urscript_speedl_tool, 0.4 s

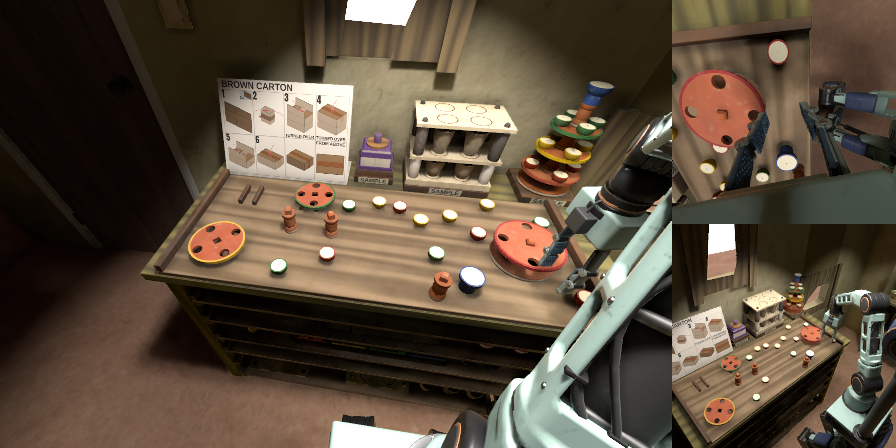R 451 488 351, 1 100 0, 2 0 -100, 56. Base. Head 8 45. Camera 605, 0 71 71, 100 0 0

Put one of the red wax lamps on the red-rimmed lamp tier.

speedl(in_tool([0.000, 0.000, 0.000, 0.00, 0.00, 0.00]), a=5)
rq_move(151)
set_base([0.000, -0.140, 0.000])
set_head([0.00, 0.00])
